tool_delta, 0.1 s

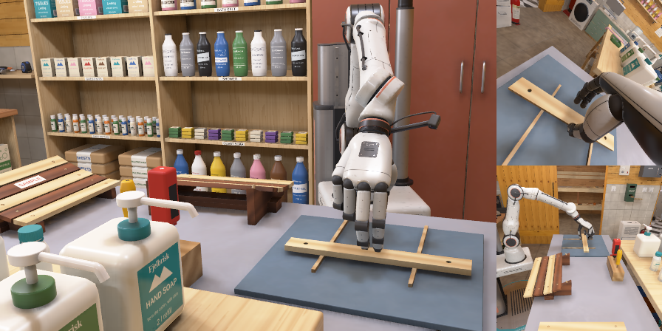R 231 410 962, 0 100 2, -39 1 -92, 53, tips 22 29 177, 33 103 178, 9 103 178, -14 57 94, -30 55 84. Base. Camera 483, -1 26 96, 100 4 0

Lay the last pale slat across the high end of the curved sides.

R499501503499501500501t500500500m500500500r500500500l500500500 B500500500
